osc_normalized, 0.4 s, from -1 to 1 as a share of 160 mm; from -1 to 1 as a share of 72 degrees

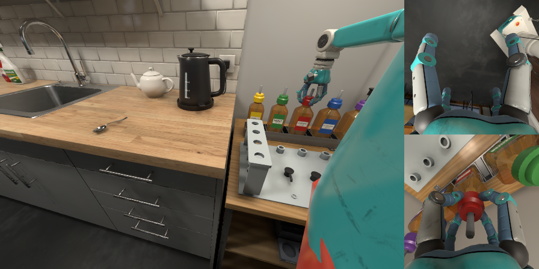R 211 -809 201, 0 0 -100, 60 -80 0, 37, tips 0 -26 123, 25 0 123, 0 24 122, -26 0 123. L 507 315 291, 0 0 -100, 0 -100 0, 126, tips 0 73 123, 73 0 123, 0 -73 123, -73 0 123. Base. Head -47 33. Camera 137 -65 415, 57 -61 -54, -73 -68 0

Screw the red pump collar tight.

[-0.001, 0.001, -0.008, 0.003, -0.005, -0.644, 0.64, 0.000, 0.000, 0.000, 0.000, 0.000, 0.000, 0.000, 0.000, 0.000, 0.000, 0.000, 0.000, 0.000, 0.000, 0.000, 0.000, 0.000, 0.000, -1.00, 0.000, 0.000, 0.000, 0.000, 0.000, 0.000, 0.000, 0.000, 0.000, 0.000, 0.000, 0.000, 0.000, 0.000, 0.000, 0.000, 0.000]
